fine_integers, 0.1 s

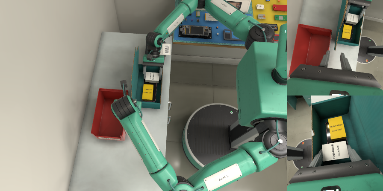R 566 -129 36, -1 62 -78, 100 0 -1, 74. L 647 111 196, 1 -39 -92, -100 -1 -1, 34. Base. Camera 526 465 1151, 6 -39 -92, -99 -10 -3
56570,-12858,3606,-18372,-18266,-6258,7424,64746,11071,19599,20114,-19945,4208,3408,0,0,0

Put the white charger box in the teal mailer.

56616,-12846,3365,-18374,-18274,-6262,7158,64755,11064,19601,20114,-19942,4205,3408,-9,5,-2
